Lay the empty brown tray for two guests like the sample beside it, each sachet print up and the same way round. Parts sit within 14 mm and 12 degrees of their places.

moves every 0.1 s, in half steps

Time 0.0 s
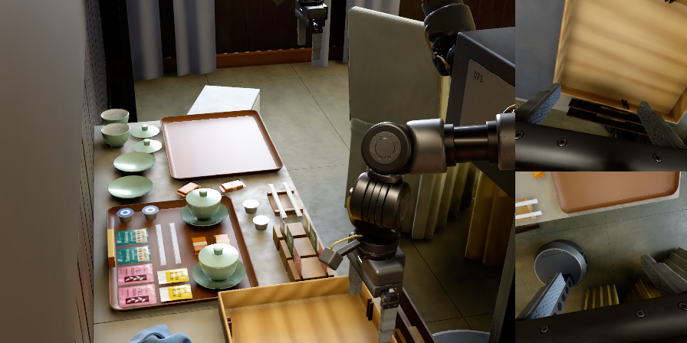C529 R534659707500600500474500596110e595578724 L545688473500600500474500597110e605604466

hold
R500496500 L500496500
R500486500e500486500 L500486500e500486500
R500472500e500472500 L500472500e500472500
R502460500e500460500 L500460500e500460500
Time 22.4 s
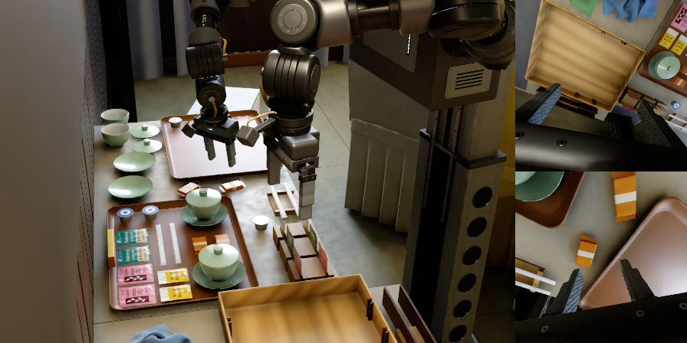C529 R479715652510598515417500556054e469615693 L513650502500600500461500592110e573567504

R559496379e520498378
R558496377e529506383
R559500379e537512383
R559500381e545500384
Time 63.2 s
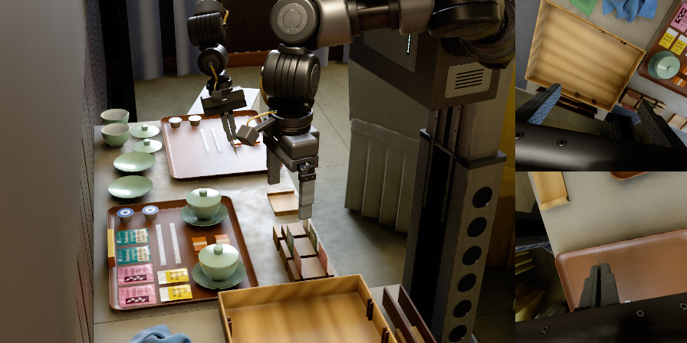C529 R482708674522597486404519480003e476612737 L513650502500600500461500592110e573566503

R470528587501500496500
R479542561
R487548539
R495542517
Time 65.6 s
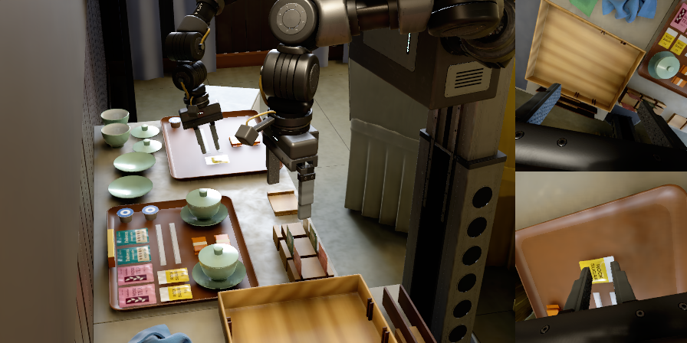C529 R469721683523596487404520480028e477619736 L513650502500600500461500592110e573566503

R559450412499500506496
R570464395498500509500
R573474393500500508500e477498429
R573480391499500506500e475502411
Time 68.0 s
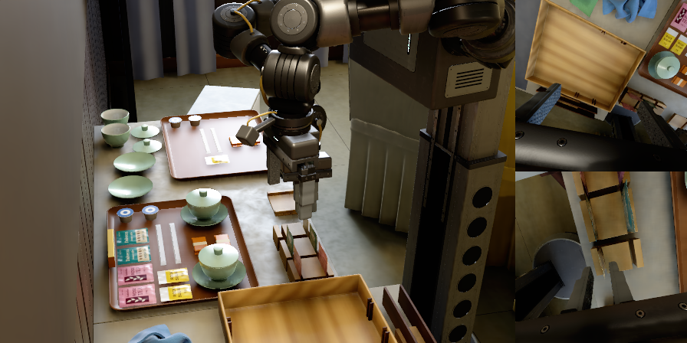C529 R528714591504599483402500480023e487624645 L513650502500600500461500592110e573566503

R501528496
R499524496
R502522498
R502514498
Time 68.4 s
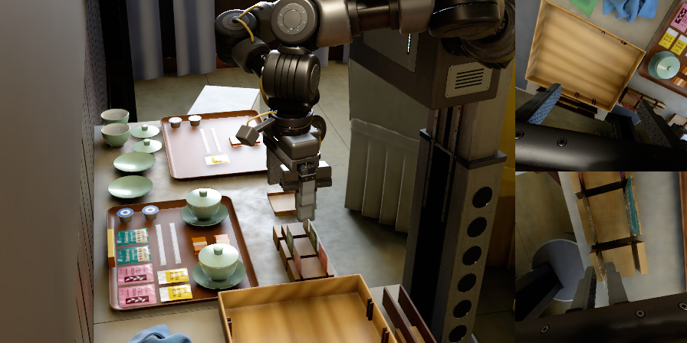C529 R528718591504599483402500480016e488628645 L513650502500600500461500592110e573566503

hold
hold
R498500500500500500484
hold
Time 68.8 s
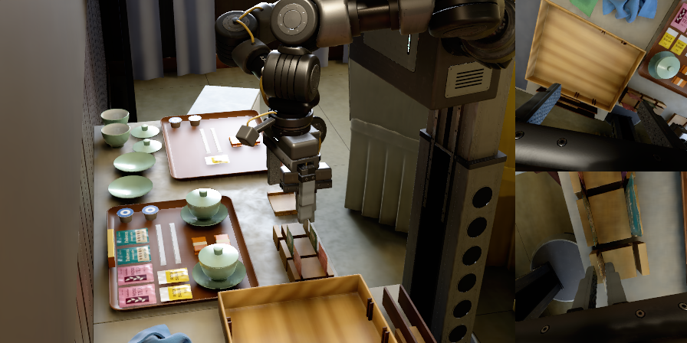C529 R528719590504599483402500480006e488629645 L513650502500600500461500592110e573566503

hold
hold
hold
hold
R500476502
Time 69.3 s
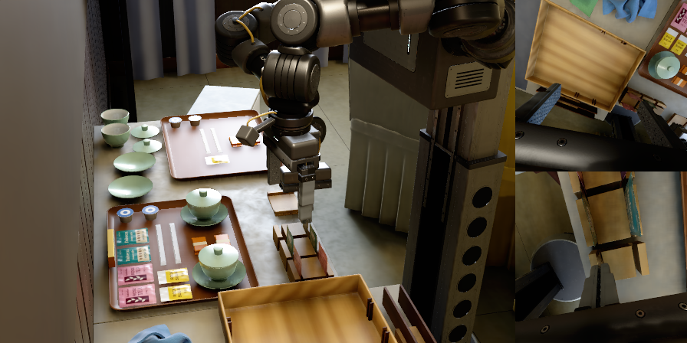C529 R528719590504599483402500480002e488629645 L513650502500600500461500592110e573566503

R500452502500500500506e491458496
R496436511e484448503
R486436525
R466448559500500498500
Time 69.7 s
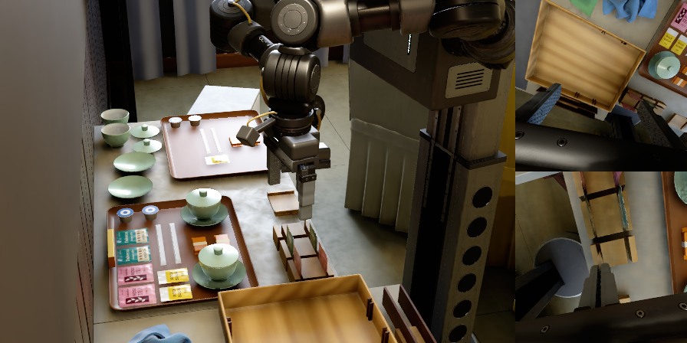C529 R526706594504598483402500480003e485620647 L513650502500600500461500592110e573566503

R446466592501500496500
R435484610502500491500
R432498615502500489500e444490633
R432508617502500489500e454500643
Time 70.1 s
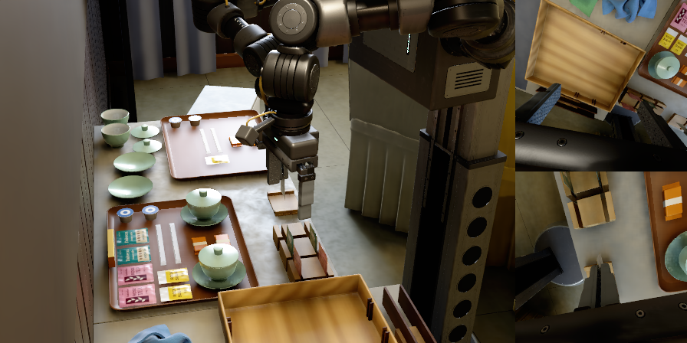C529 R513704616509598484402506480003e473617669 L513650502500600500461500592110e573566503

R434508614502500491500e465502647
R436508612502500491500e480500640
R434508614502500491500e490492640
R434508614502500491500
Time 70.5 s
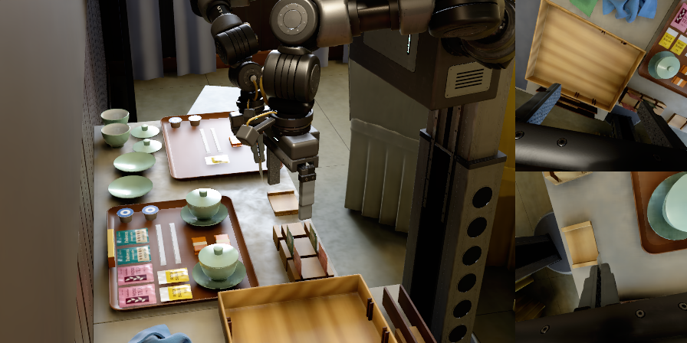C529 R500705640515598485403512480003e469616699 L513650502500600500461500592110e573566503

R432508615502500491500
R434512612502500491500
R437514609504500491500
R444520600504500491500
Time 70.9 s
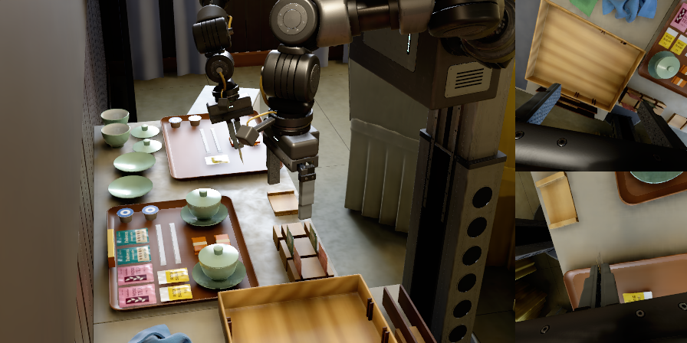C529 R487708663522597487404519480003e472615725 L513650502500600500461500592110e573566503

R452528582e520498561
R466542559500500498500
R479548539
R491544518
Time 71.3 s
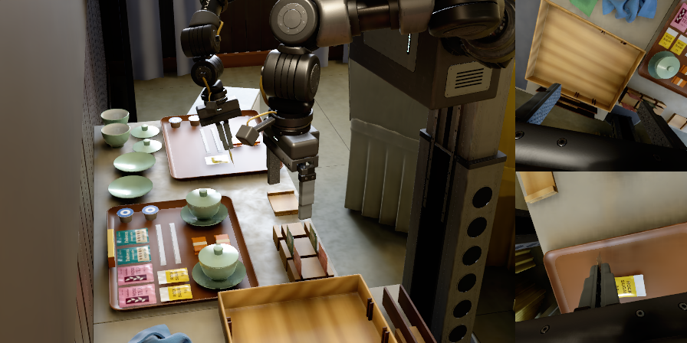C529 R481715674524596487404521480003e476618735 L513650502500600500461500592110e573566503

R497532507502500500525
R500518500
hold
hold
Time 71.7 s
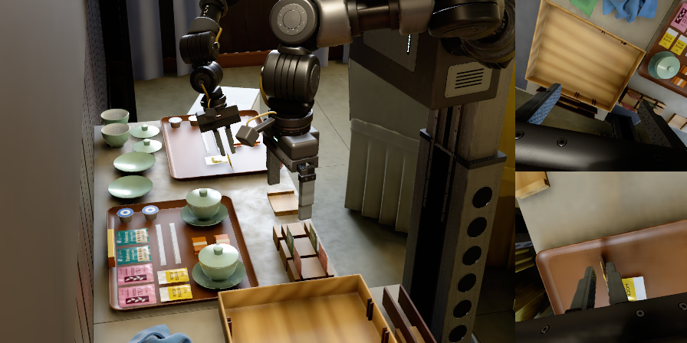C529 R480720675524596487404521480024e476620734 L513650502500600500461500592110e573566503

hold
hold
R498500498
R485508497
R470516493
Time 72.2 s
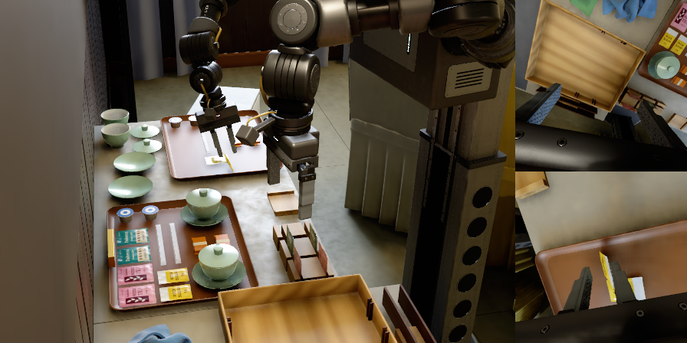C529 R479720674524596487404521480028e476620733 L513650502500600500461500592110e573566503

R462524493
R462528495
R467530496
R471526495498500502500
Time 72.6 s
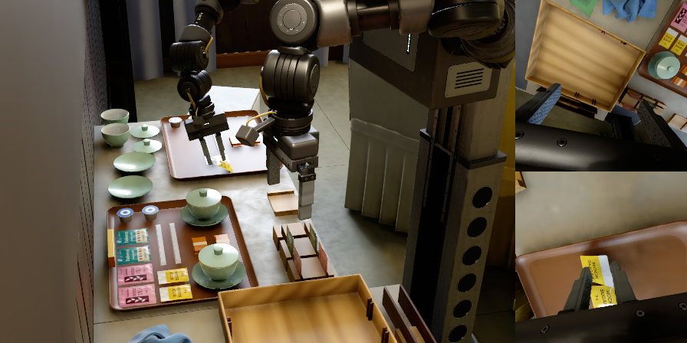C529 R472726673524596487404522480028e474623728 L513650502500600500461500592110e573566503

R481516495
hold
hold
hold
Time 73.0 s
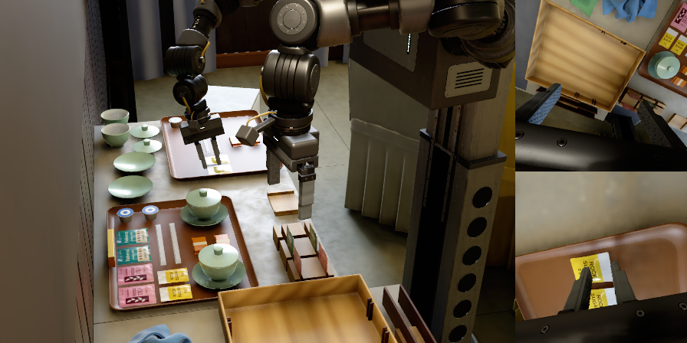C529 R469728673523596487404521480028e474625727 L513650502500600500461500592110e573566503

hold
R504472487
R513444469
R529436436498500502500e487468476
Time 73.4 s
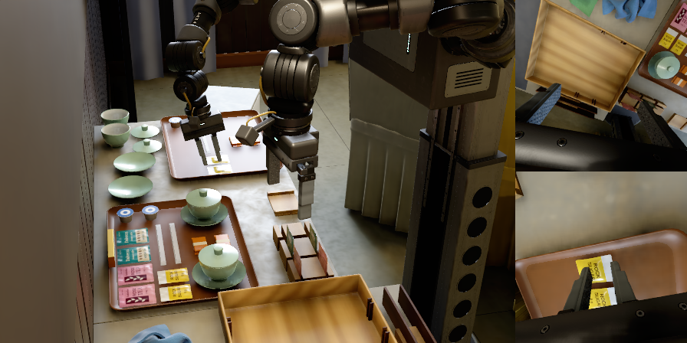C529 R470723670523596487404520480028e474622727 L513650502500600500461500592110e573566503

R545448406495500505496e486480460
R554460388493500505500e485492442
R558470385491502506500e487502431
R560476385491502506500e489508419
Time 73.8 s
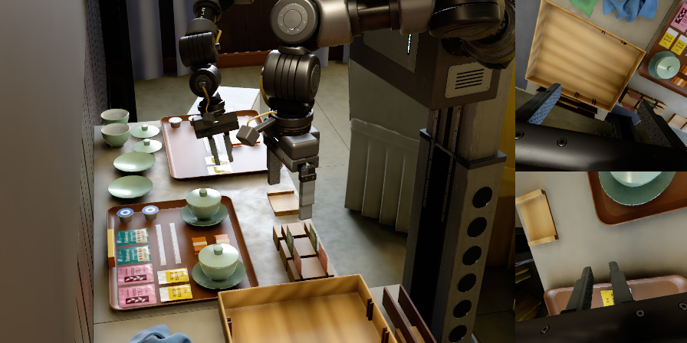C529 R480714649519597482403516480024e471620716 L513650502500600500461500592110e573566503

R560478385491500506500e492506412
R560480385493500505500e495506407
R560476385493500505500e500504402
R560478385493500505500e506502393
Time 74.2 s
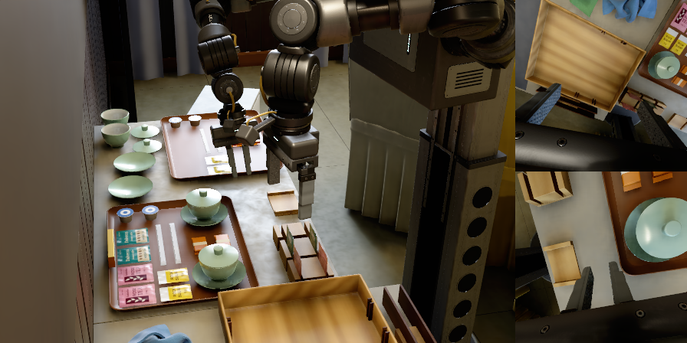C529 R492709625515596477403510480024e469621696 L513650502500600500461500592110e573566503

R558478385491502506500e513500394
R558478385491502506500e520500390
R559476383491500506500e526500391
R558480385491500506500e533496392
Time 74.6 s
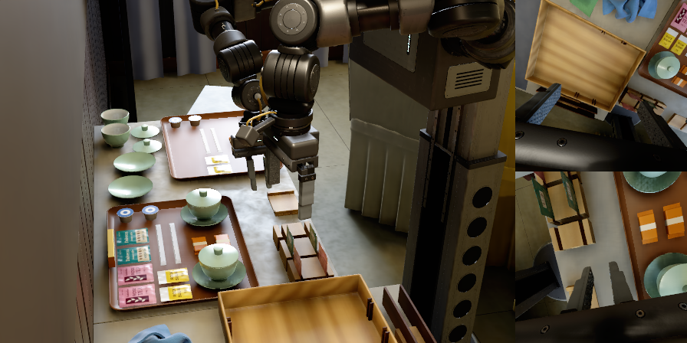C529 R504705601511595472402505480024e473621674 L513650502500600500461500592110e573566503

R556484388489502508500
R552494399
R545504414494500503500
R533522435
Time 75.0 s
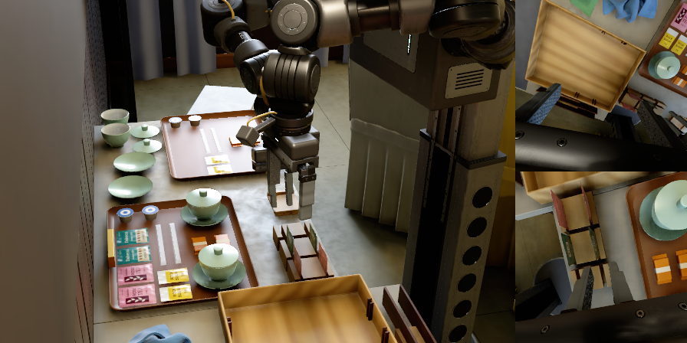C529 R514703579507594467402501480024e481621654 L513650502500600500461500592110e573566503

R524536453
R513530473
hold
hold
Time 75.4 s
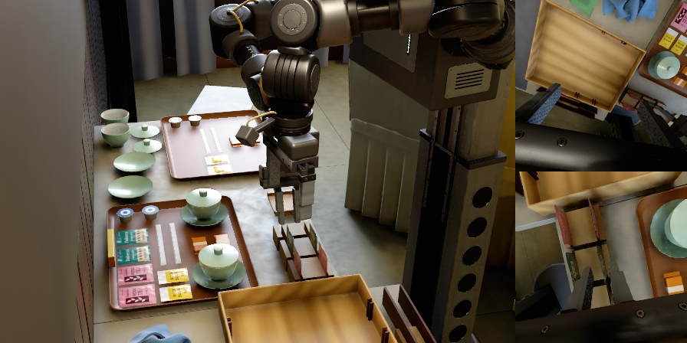C529 R517708572507594467402500480024e486626648 L513650502500600500461500592110e573566503

hold
hold
R499514496
R500526492500500500492
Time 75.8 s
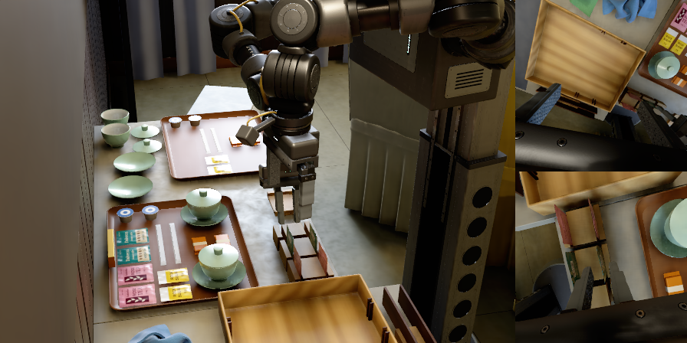C529 R517709572507594466402500480024e486626648 L513650502500600500461500592110e573566503

R502530489
R502526489
R502524491
R503520493
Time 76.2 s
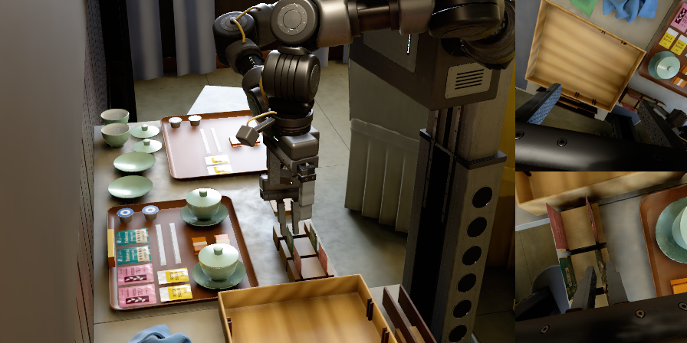C529 R518715570507594467402500480016e488630646 L513650502500600500461500592110e573566503

R503512495
hold
hold
R500500502500500500484
hold
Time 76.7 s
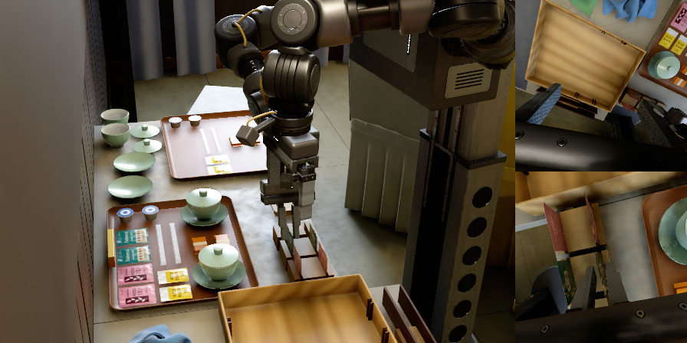C529 R518717570507594467402500480016e489631646 L513650502500600500461500592110e573566503

hold
hold
hold
hold
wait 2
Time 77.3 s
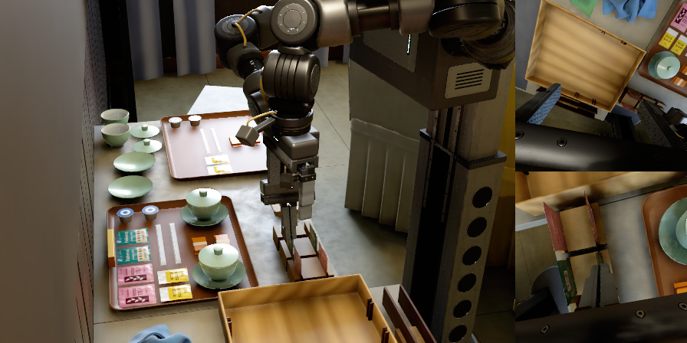C529 R518717570507594467402500480002e489631646 L513650502500600500461500592110e573566503

R500476500500500500506e495478497
R498450502e489460498
R494434513
R488436533
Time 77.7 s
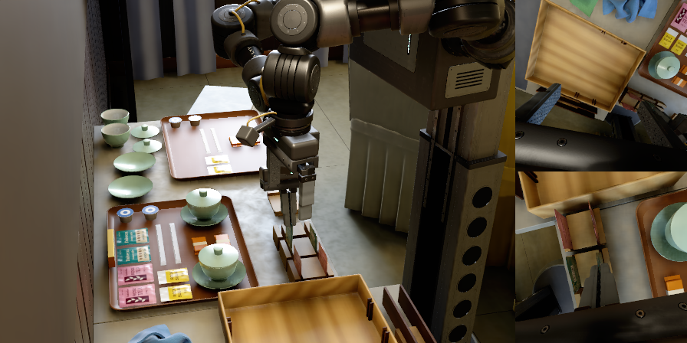C529 R517707571507594466402500480002e486625646 L513650502500600500461500592110e573566503

R470446567
R454464600502500498500
R443484621501500494500e439484619
R442496627501500494500
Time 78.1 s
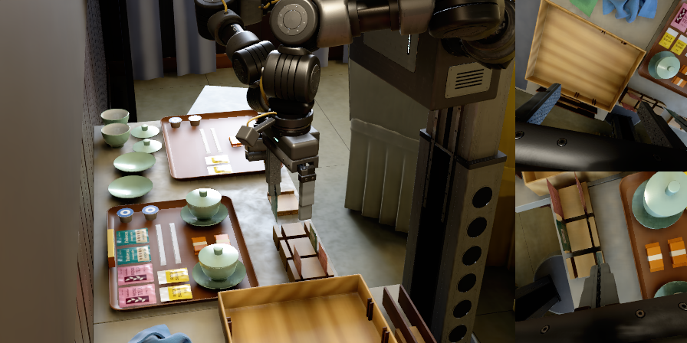C529 R508700592509594466402502481002e476620664 L513650502500600500461500592110e573566503

R444504626503500493500
R446506624503500493500
R444506623
R442506627501500496500e489492638
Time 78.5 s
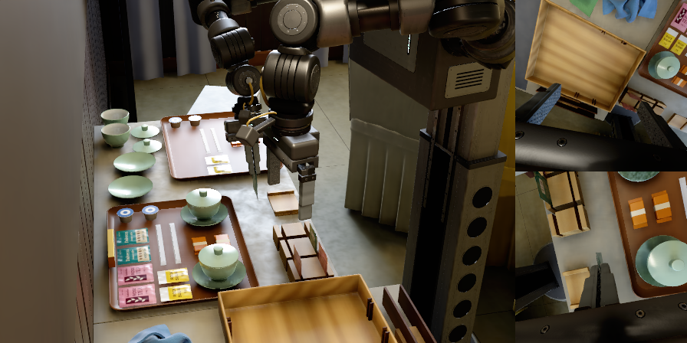C529 R497701618512594467402506481002e469620692 L513650502500600500461500592110e573566503

R444506626501500494500e499486636
R444504624501500494500
R444504624501500496500
R444504623501500496500
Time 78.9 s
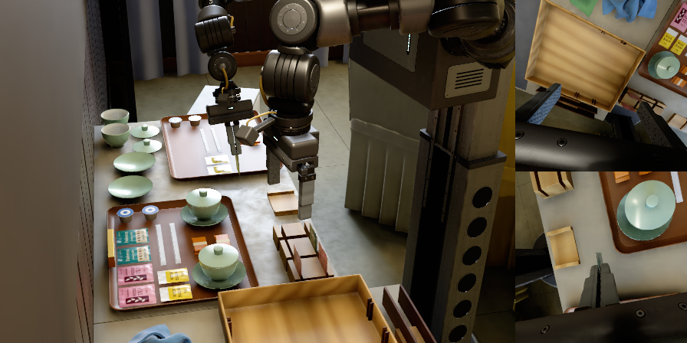C529 R486702644515593468402509481002e471618721 L513650502500600500461500592110e573566503

R444506623503500495500
R444506623503500495500e535482599
R444506624501500496500e537480591
R444504623501500496500
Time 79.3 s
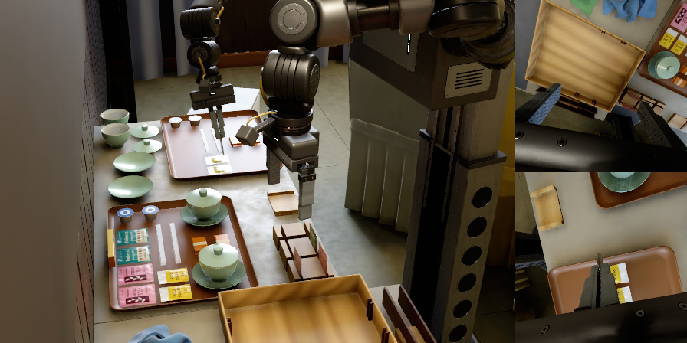C529 R474703669519593468403513481002e479615742 L513650502500600500461500592110e573566503

R444504623501500496500
R444506623501500496500
R444504623501500496500
R444504623503500495500
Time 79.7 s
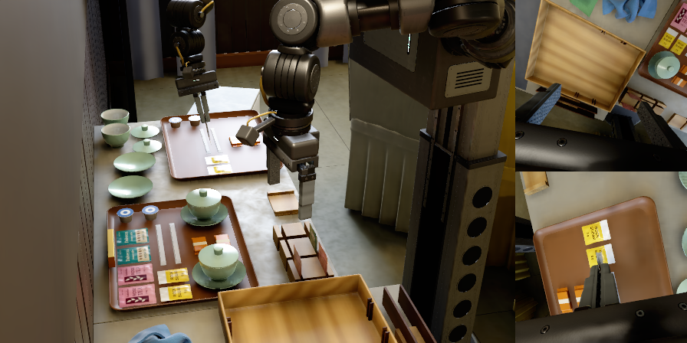C529 R465704692521593469403516481002e487613755 L513650502500600500461500592110e573566503

R444506623503500493500e511488514
R446510616503500493500e496492499
R451516605e490500492
R459524587502498498500
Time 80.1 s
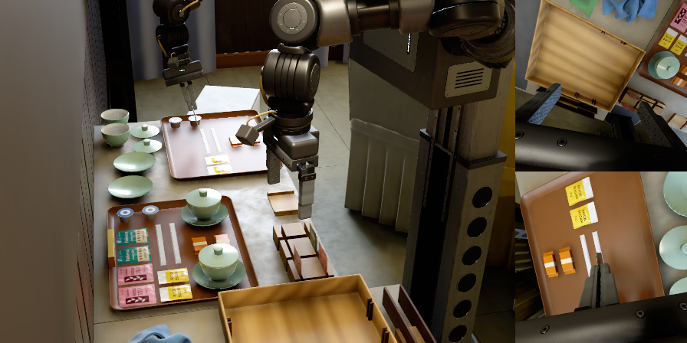C529 R453707718525592469404520481002e488611756 L513650502500600500461500592110e573566503

R471540564
R483552542502500500500
R493548520
R497534507502500502526
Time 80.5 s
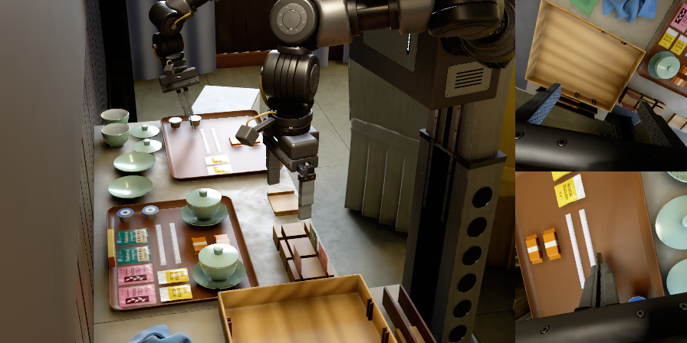C529 R450716726526592470404521481002e485616752 L513650502500600500461500592110e573566503

R500518500
hold
hold
hold
